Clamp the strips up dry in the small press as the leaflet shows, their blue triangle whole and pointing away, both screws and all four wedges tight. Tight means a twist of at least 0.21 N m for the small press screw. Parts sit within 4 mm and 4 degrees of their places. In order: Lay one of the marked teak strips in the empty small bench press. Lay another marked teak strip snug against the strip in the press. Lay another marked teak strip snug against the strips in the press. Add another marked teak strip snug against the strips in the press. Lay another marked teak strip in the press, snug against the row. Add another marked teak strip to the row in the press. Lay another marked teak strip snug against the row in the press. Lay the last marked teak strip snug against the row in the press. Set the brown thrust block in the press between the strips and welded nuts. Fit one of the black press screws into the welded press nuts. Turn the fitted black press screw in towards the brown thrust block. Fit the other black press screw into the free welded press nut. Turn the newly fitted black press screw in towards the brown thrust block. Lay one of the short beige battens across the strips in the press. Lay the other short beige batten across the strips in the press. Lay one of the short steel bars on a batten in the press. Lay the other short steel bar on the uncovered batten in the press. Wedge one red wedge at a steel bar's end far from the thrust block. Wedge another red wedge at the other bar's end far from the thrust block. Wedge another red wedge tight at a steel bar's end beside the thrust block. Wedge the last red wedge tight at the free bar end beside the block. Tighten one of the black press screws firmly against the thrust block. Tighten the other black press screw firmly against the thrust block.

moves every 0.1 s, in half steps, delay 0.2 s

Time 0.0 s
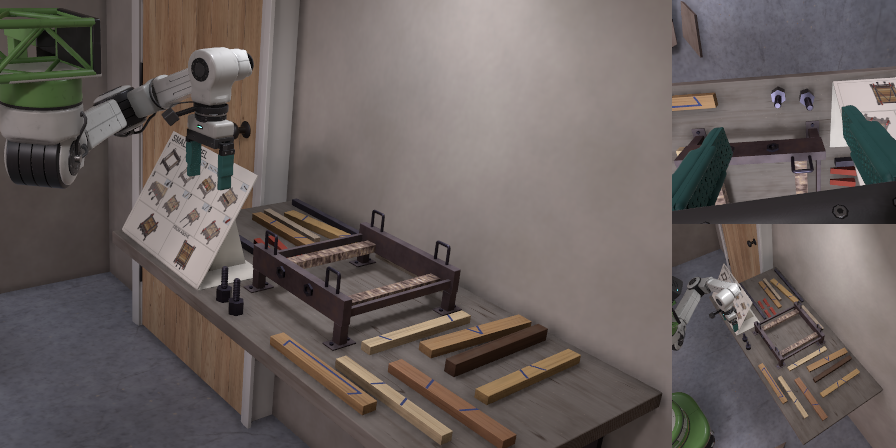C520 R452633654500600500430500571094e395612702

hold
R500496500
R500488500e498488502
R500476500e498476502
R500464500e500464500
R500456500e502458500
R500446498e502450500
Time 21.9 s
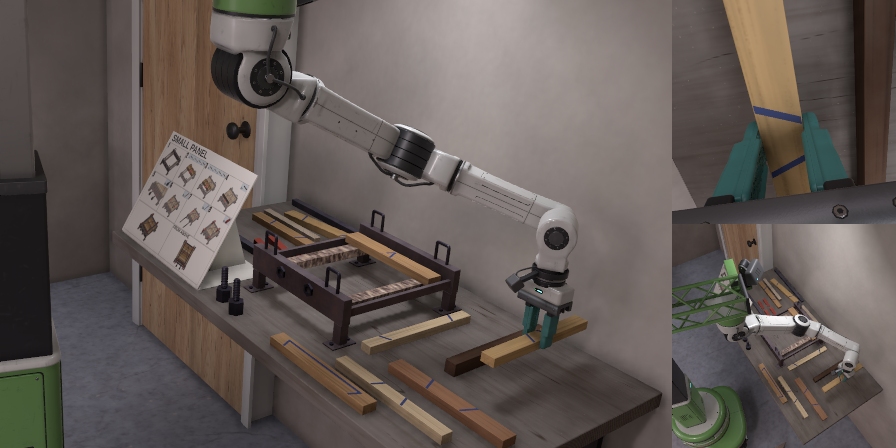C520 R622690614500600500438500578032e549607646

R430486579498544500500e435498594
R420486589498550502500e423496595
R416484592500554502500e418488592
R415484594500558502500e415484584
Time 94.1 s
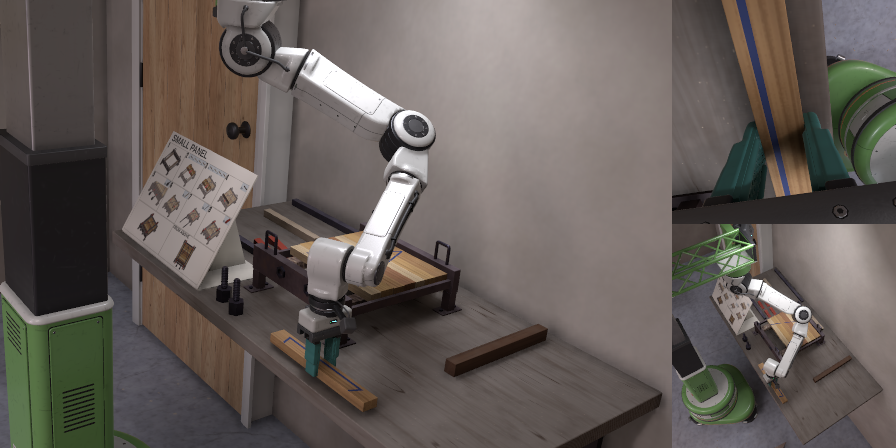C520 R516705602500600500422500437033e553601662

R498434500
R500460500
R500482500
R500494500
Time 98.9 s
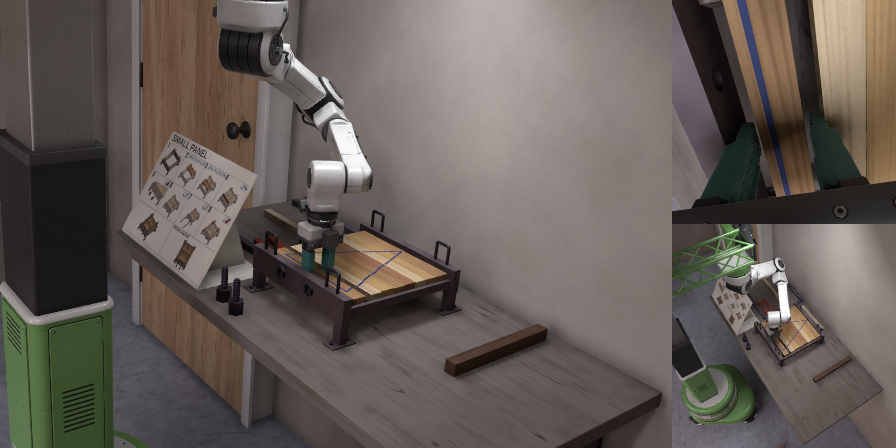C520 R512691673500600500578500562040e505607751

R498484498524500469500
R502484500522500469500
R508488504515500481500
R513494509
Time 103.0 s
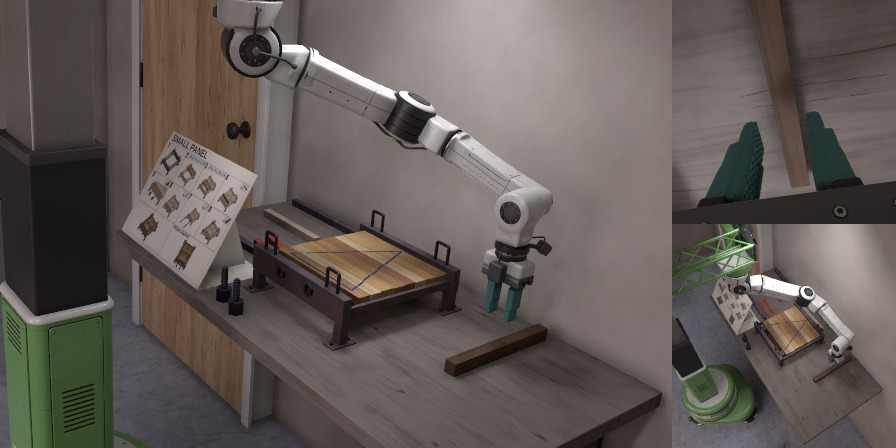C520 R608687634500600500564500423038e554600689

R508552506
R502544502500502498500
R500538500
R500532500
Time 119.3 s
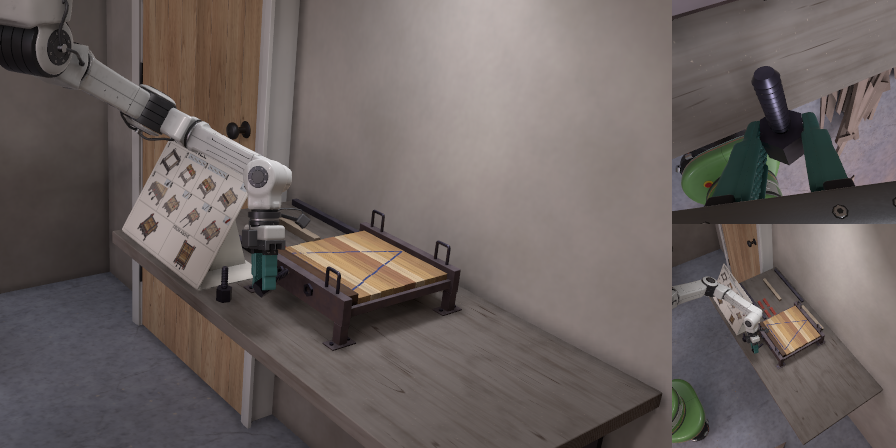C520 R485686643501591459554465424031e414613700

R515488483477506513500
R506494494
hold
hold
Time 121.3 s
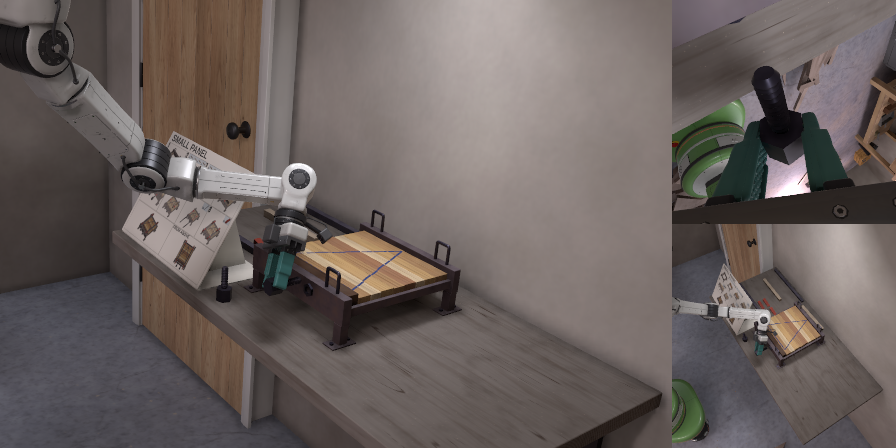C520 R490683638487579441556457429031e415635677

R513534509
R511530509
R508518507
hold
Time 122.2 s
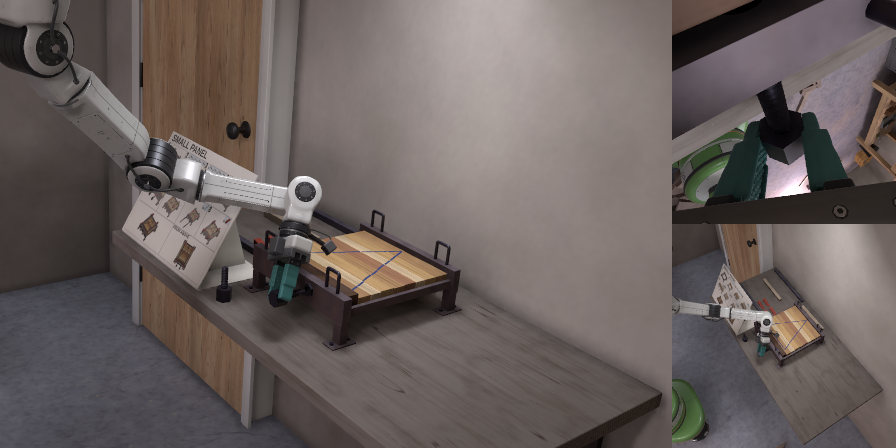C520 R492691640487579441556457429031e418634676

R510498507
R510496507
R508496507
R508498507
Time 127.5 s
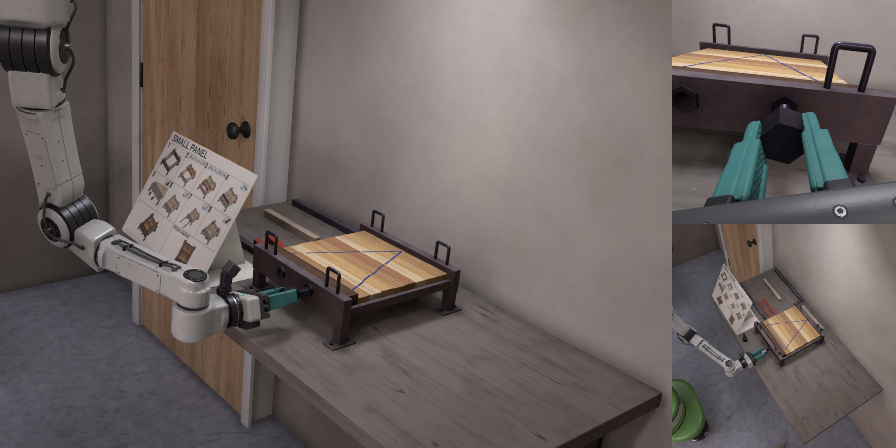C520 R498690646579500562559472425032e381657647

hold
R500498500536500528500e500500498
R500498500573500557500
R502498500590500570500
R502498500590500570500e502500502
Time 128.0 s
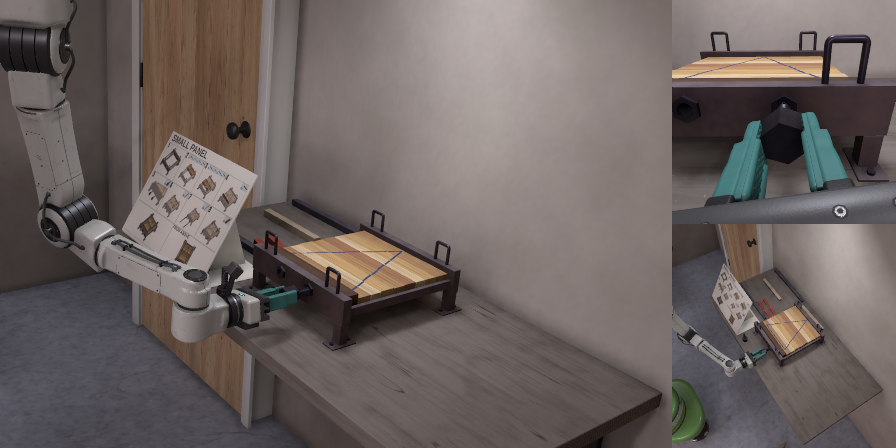C520 R498690646579500562562492422032e381657647

R500498502590500570500
R500498502592500572500
R500498502592500572500e504498504
R500498502586500568511
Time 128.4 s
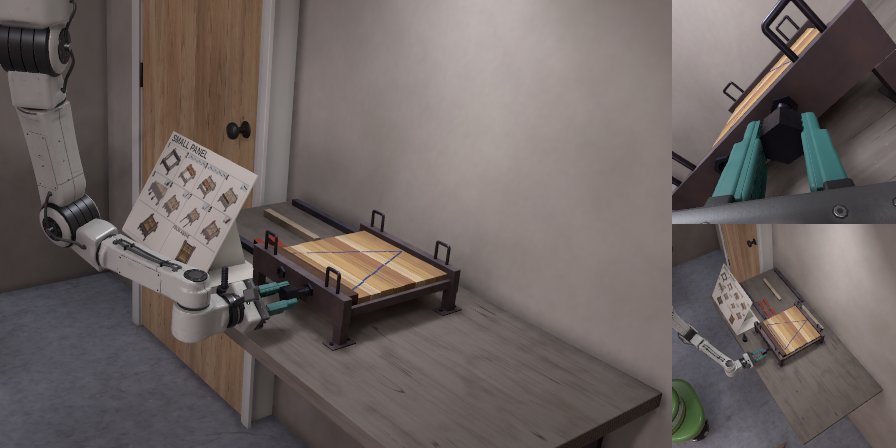C520 R498690646579500562541575448032e383657649

R500498500555500542500
R500498500521500515500
R500498500504500502500
hold
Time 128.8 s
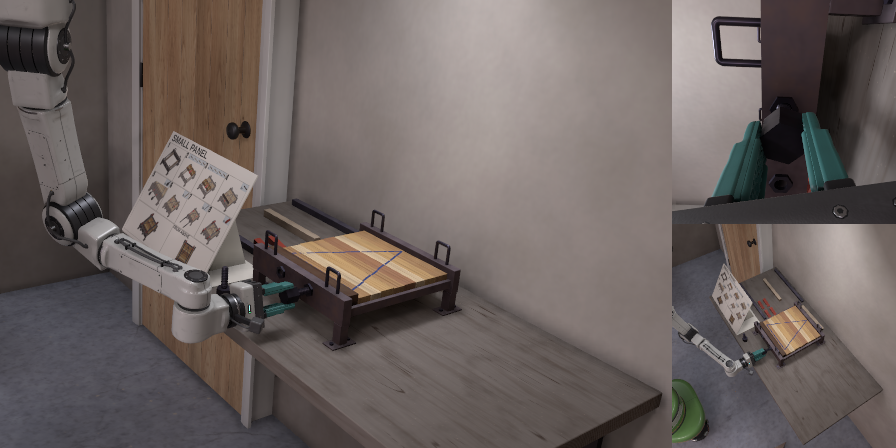C520 R498689646578500562513598484041e383657649

hold
R500500500492500495500
R500500500462500469500
R500500500428500443500e494502494
R500500500408500428500
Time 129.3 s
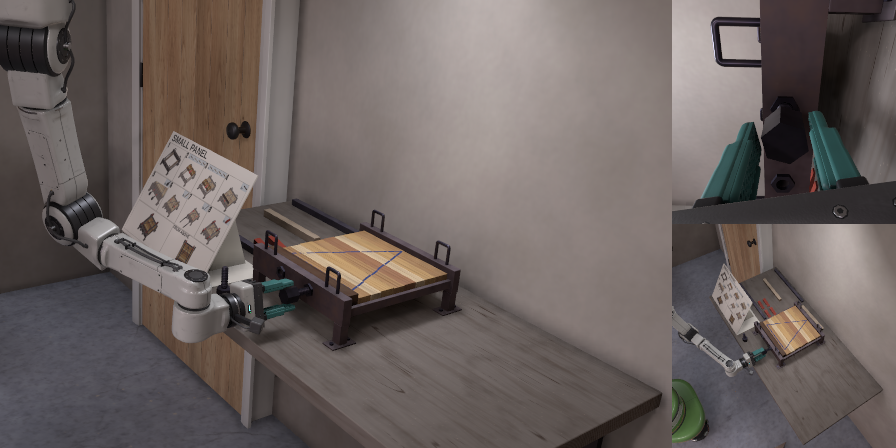C520 R498689646578500562516597480043e383657649

R500498500405500424500
R500498500405500424500e495502492
R500500500407500424500
R500500500407500424500
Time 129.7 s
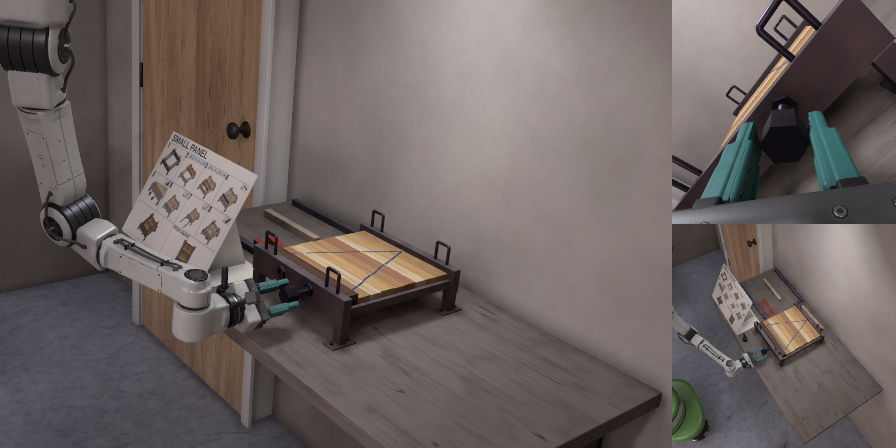C520 R498689646578500562555547431043e382657647

R500500500405500426500e496502496
R500500500405500426500
R498500500405500424500e494502494
R500498500405500424500
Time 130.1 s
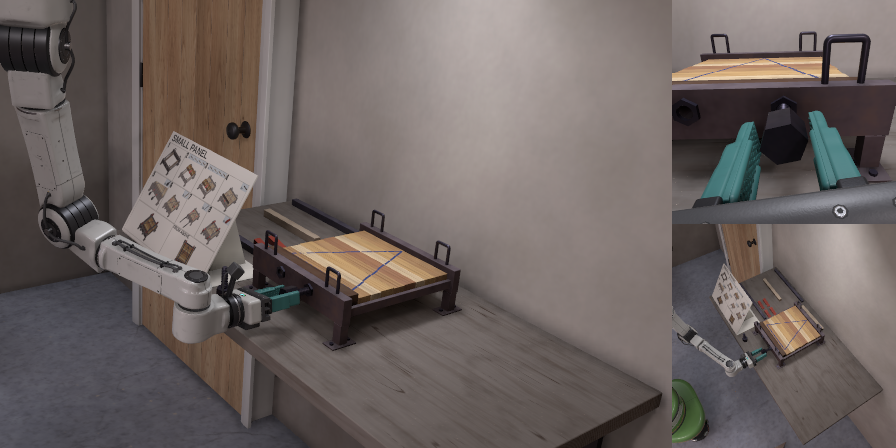C520 R498690646578500562560474424043e382657646

R500498500405500424500
R500500498405500424500e496500494
R500500500405500424500
R500500500405500426500e494502496
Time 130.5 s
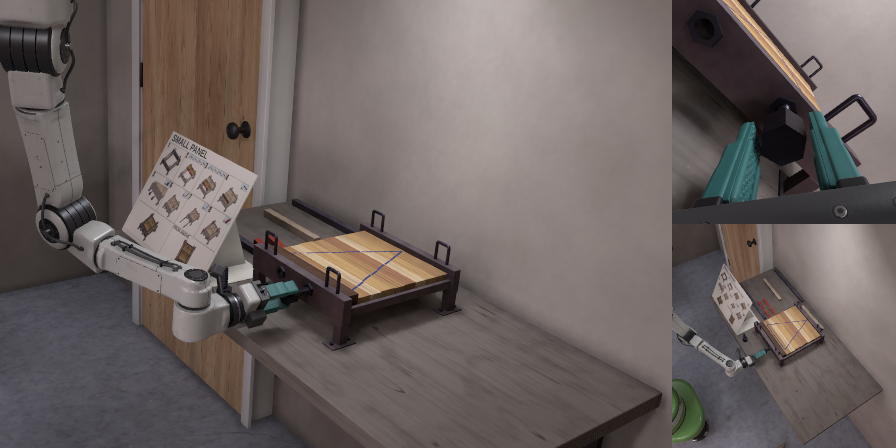C520 R498689646578500562519405475043e381658645

R500500500407502426500
R500498500405500424500
R500498500405500424500e496500494
R500500500405500424500
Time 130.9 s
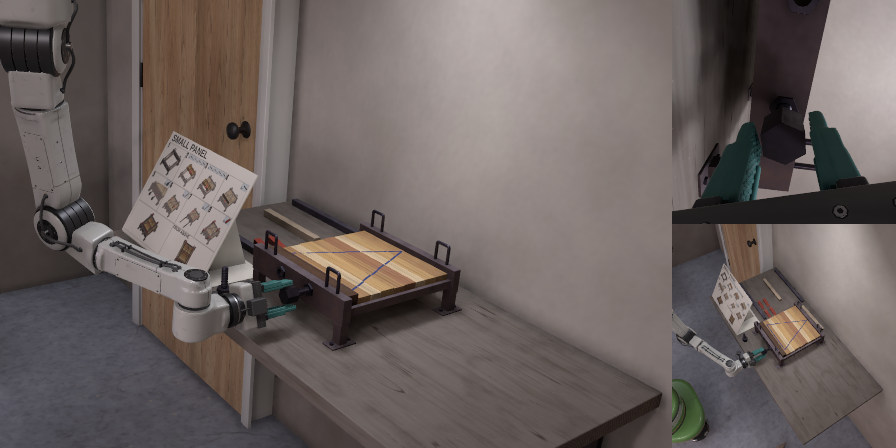C520 R498690646579500562474410534043e380658645

R498500500405500426500
R500500500405500426500e498500498
R500498500405500424500
R500500500405500424500e496500494
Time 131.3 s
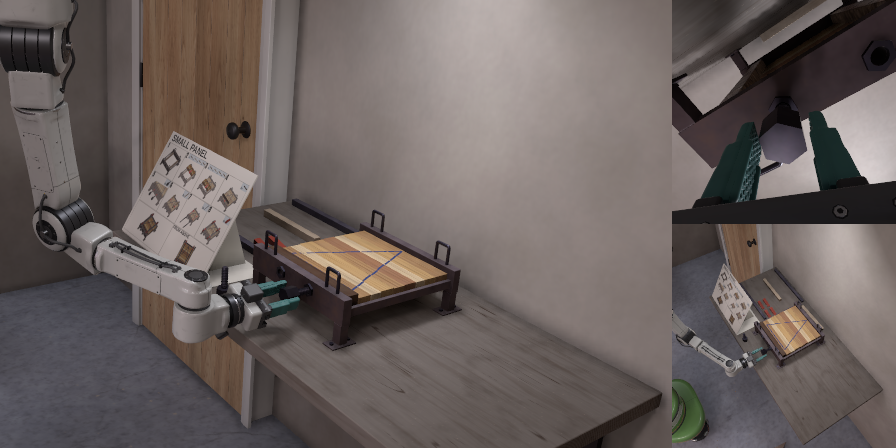C520 R498690646578500562440475576043e380658644

R500500500412502430460
R500500500443500454460
R500498498477500482460
hold
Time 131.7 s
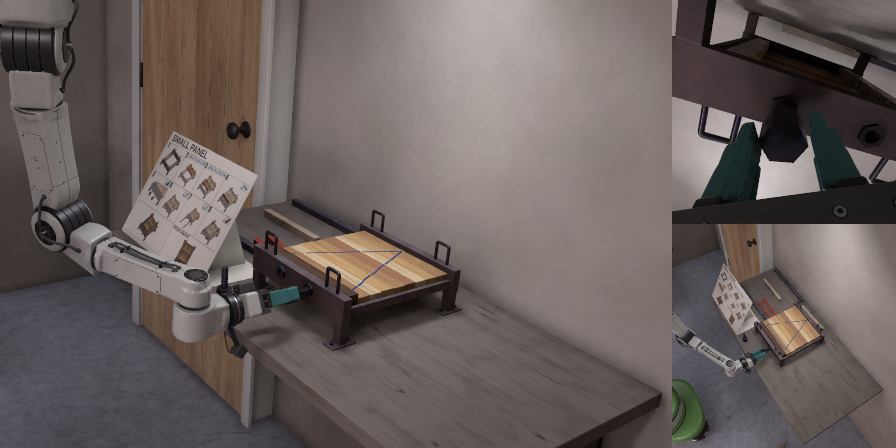C520 R498690646579500562452562562043e380658643

R500500500500500500465
hold
R500498500508500505500
R500498500538500531500
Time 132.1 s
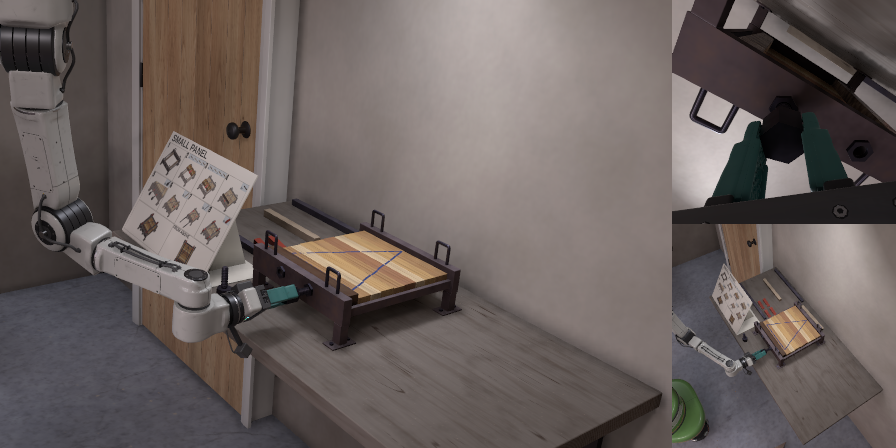C520 R498690646578500562453567558032e380658643

R500498500572500557500e500500500
R500500500592500572500
R500500500595500574500e500500500
R500500500595500576500
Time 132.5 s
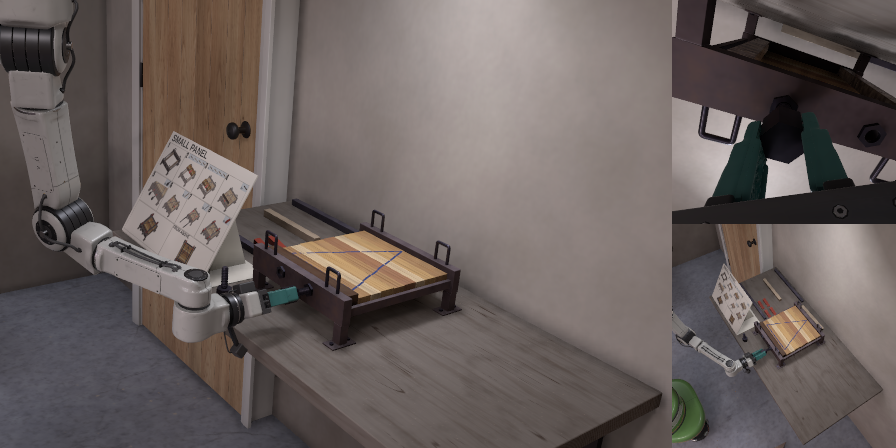C520 R498690646578500562440529575032e380658644

R500500500595500576500e500500502
R500500500595500576500
R500500500595500576500
R500500500595500576500e500500504
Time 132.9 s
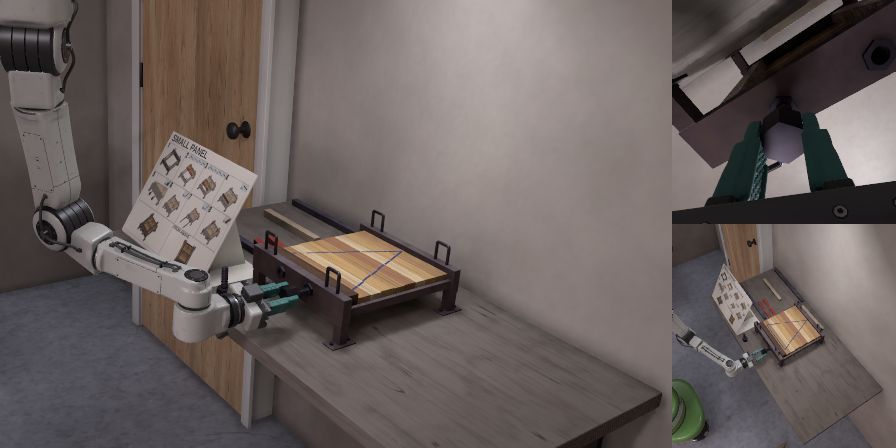C520 R499690646578500562445454570032e380658644

R500500502595500576500
R500498502595500574500
R500498502595500574500e502498502
R500498502595500574500
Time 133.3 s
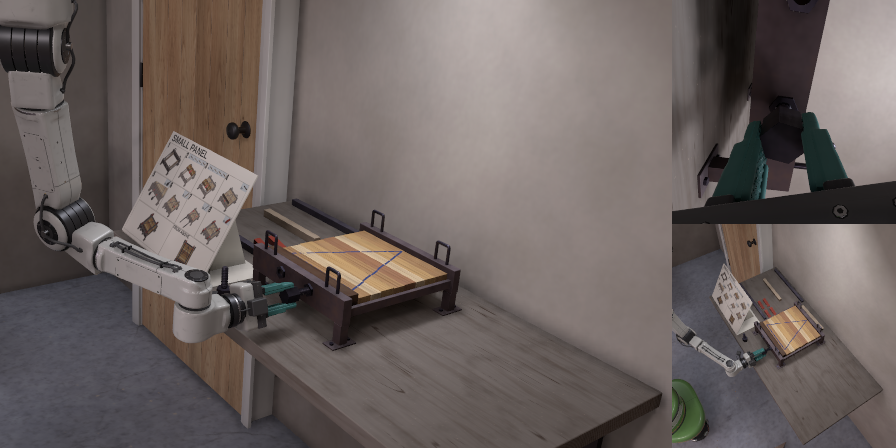C520 R499690646579500562486402517032e380658644

R500498502595500576500
R500498502595500576500e502500504
R500498502595500574500
R500496500595498574500
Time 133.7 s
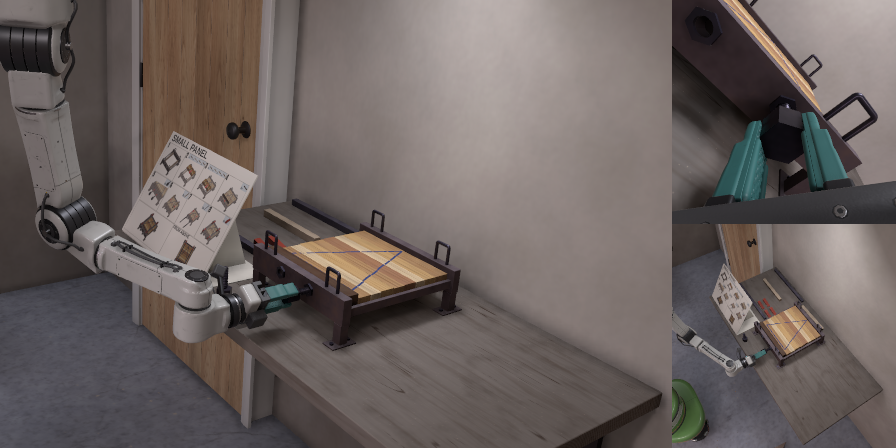C520 R499690646579500562542427446032e381658646

R500496500595498574500e504500504
R500496500595500574500
R500496502597500574500e502500500
R500496500597500574500
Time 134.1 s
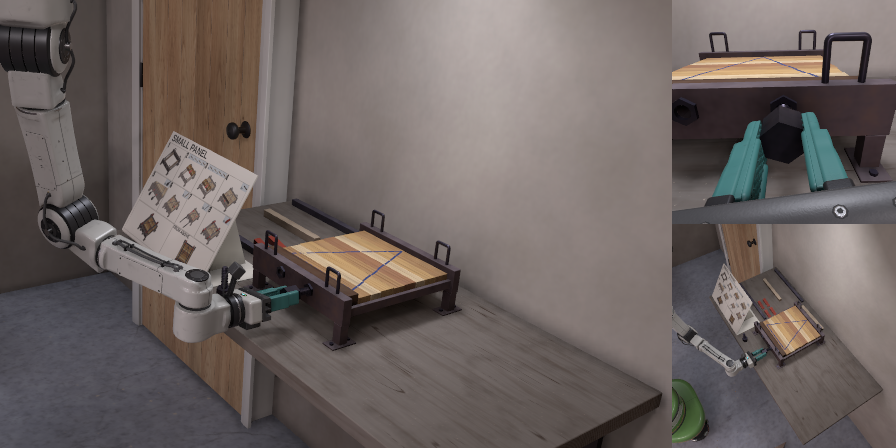C520 R499690646579500562562506421032e382657647

R500496500595500574500
R500496500595500574500e506498504
R500498500590500570500
R500498500559500546500
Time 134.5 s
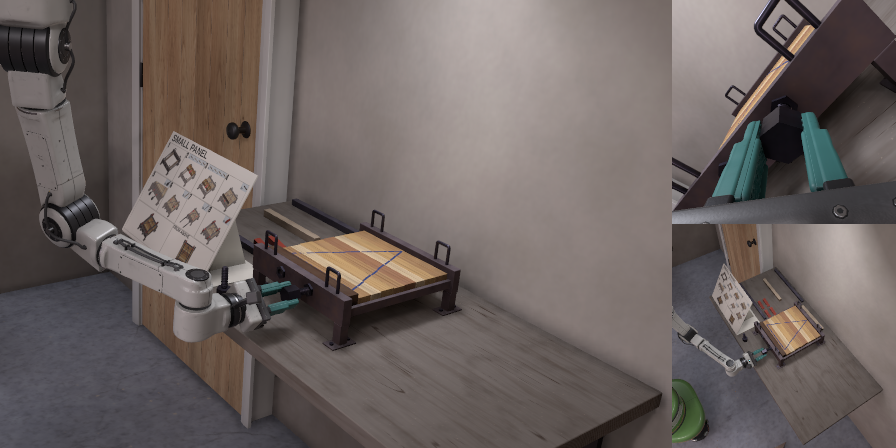C520 R499690646579500562537580453032e383657648

hold
hold
hold
R500498498500500500511
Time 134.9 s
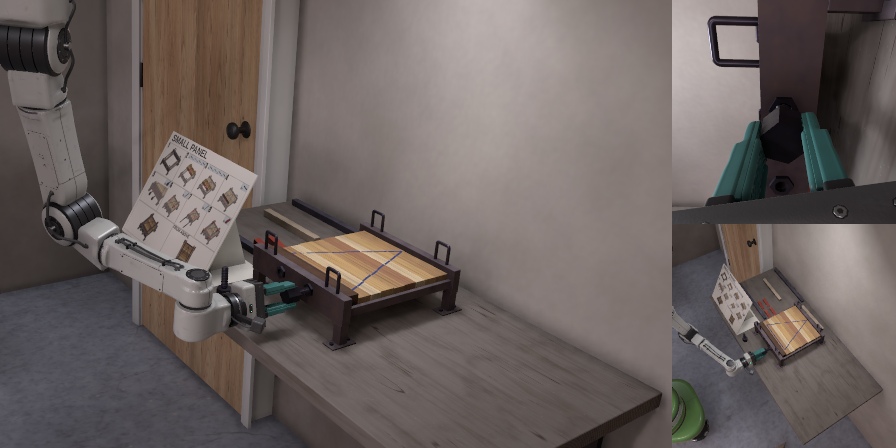C520 R499690646578501562512598484032e383657648

hold
hold
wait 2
R500500502
R500500502481500483500
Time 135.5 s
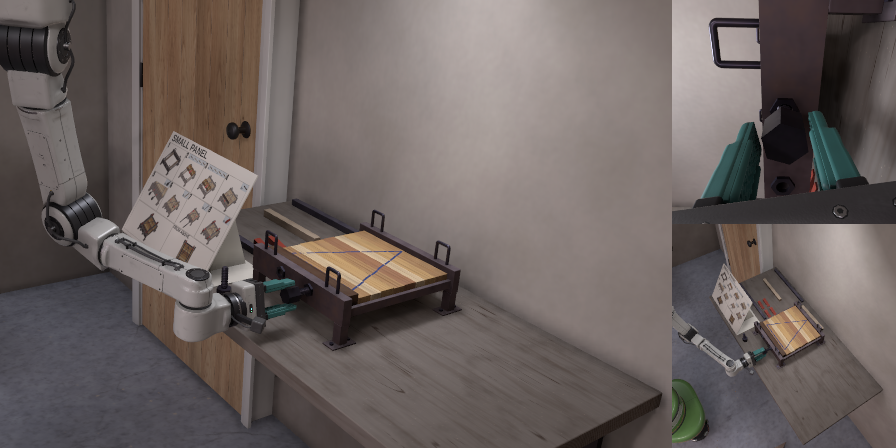C520 R499689646579500562512598484043e383657648

R500500500445500454500
R500500500416500432500e493504490
R500500500407500426500
R500500500405500426500
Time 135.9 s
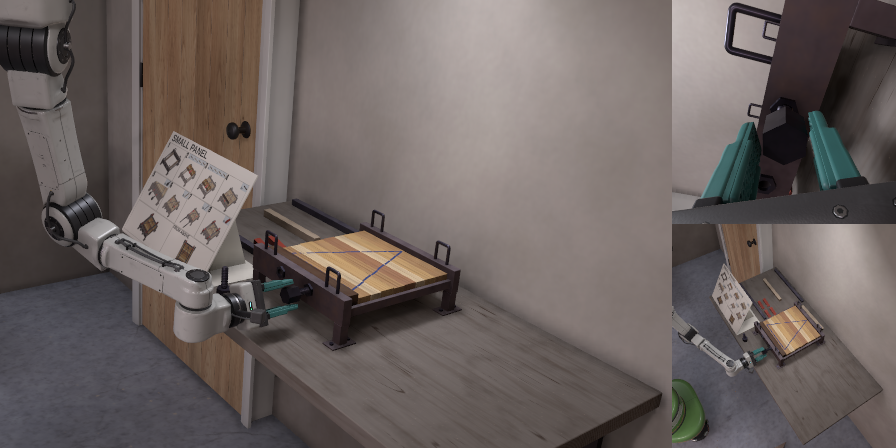C520 R499690646579500562532586460043e383657648

R500498498405500424500e494502494
R500498500405500424500
R500500500405500424500e494500494
R500500500405500424500
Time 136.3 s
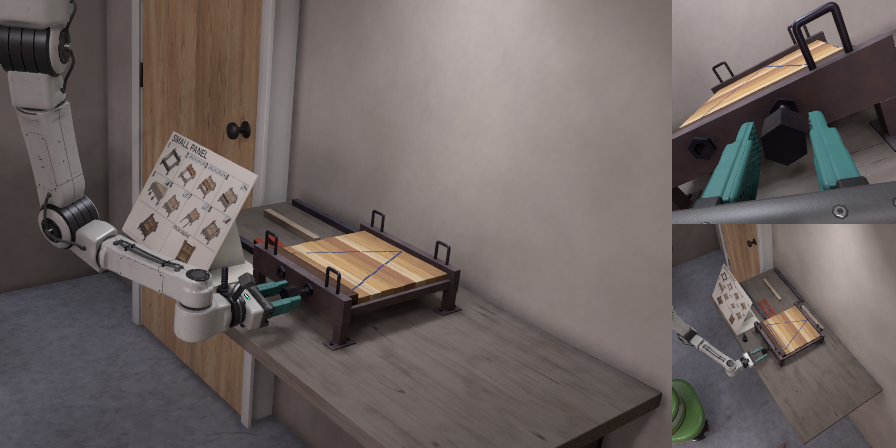C520 R499690646578500562562506422043e382658646

R500500498405500424500e494500494
R500500500405500426500
R500498502405500426500e494500496
R498498500407500424500
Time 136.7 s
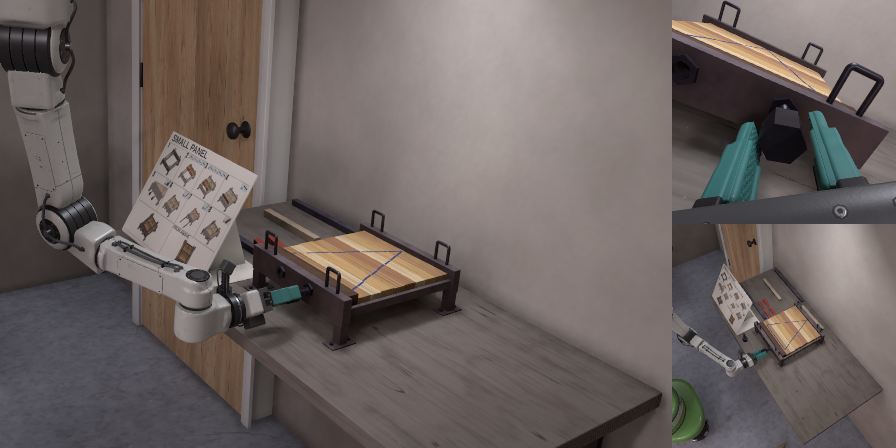C520 R499690646578500562547435440043e381658645

R498500500407500424500
R500500500405500424500e496502496
R500500502405500426500
R500498500405500426500
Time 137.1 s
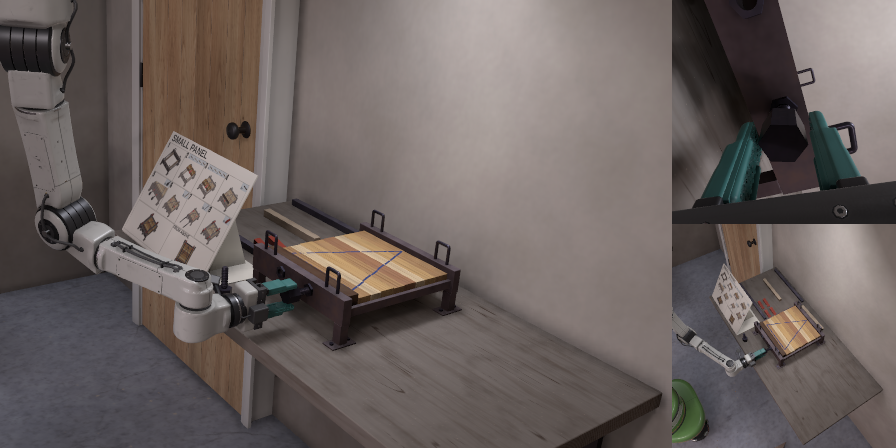C520 R499690646578500562493401509043e381658644

R500498500405500424500e496500494
R500500498405500424500
R500500498405500424500
R500500500405502424500e498500498
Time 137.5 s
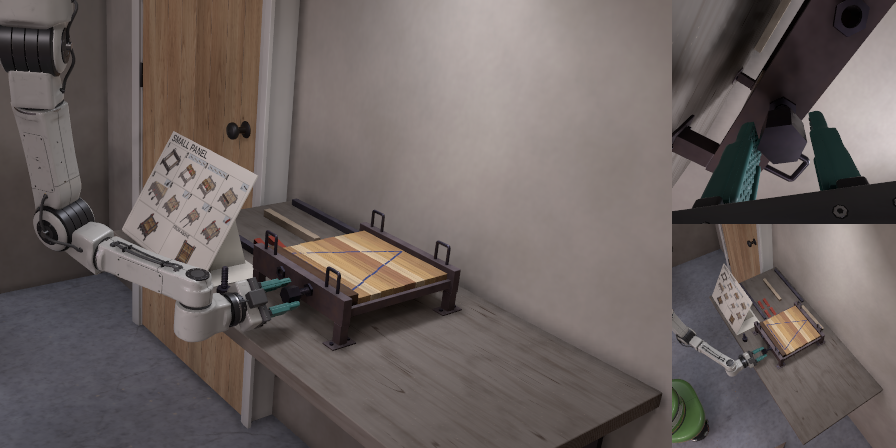C520 R499689646578500562448445565043e380658643

R500500500405502424500
R500500500405500426500
R500500500405500426500
R500498500426500441460e496502496
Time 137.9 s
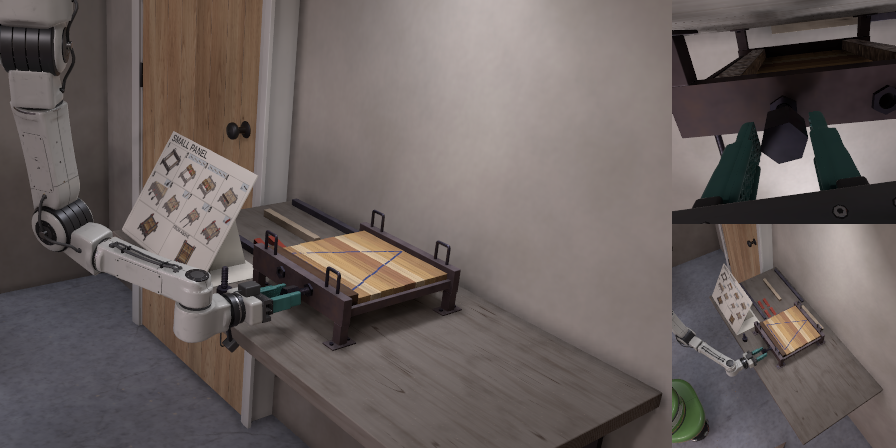C520 R499690646579500562439518577043e380658643

R500498500462500469460
R500500500489500491460
hold
R500500500500500500467
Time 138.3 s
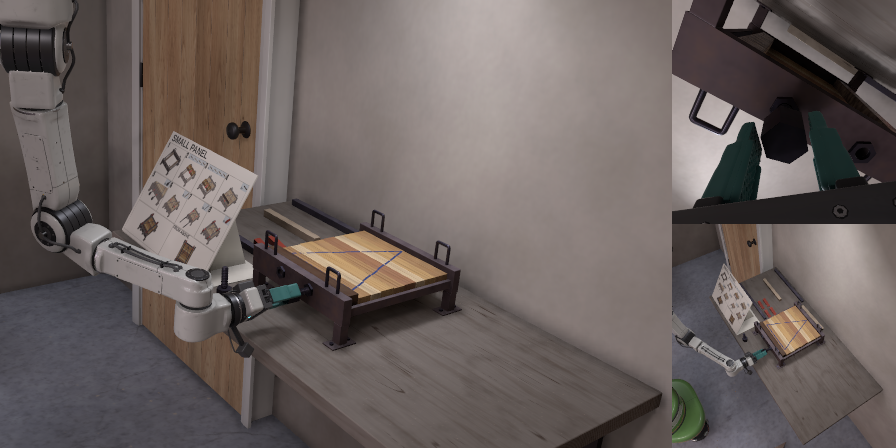C520 R499690646578500562454567558033e380658642

hold
R500498500521500515500
R500498500557500546500
R500498500586500568500
